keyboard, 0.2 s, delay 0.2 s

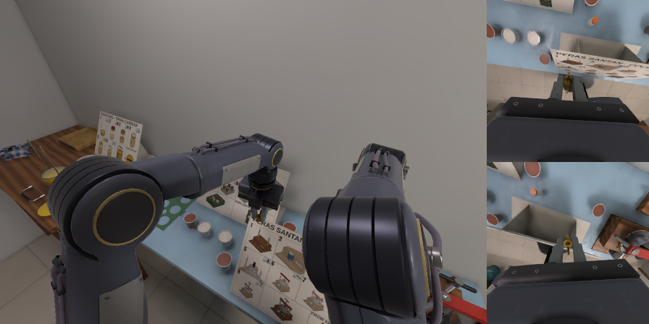R 294 481 354, 0 100 0, 99 0 -11, 17. L 46 477 390, 0 100 0, 90 0 -44, 17. Base. Camera 802, 0 59 81, 100 0 0

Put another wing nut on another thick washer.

R> d1 x8 L> d1 x9 B -1 -43 -3.9
